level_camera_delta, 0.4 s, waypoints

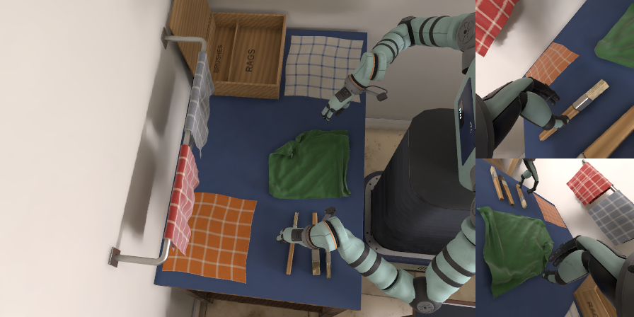R 188 1253 653, -11 99 -7, -87 -13 -47, 18, tips 13 24 105, 18 55 105, 4 55 105. L 45 1313 278, 0 100 0, 99 0 -13, 32, tips 13 -17 104, 17 -62 106, 3 -62 106. Base. Camera 1364, -8 92 38, 100 9 0

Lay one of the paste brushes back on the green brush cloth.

R500500500500500500501t500500500i499500500m500500500 L503535499500499500501t500500500i500500500m500500500 B500500500
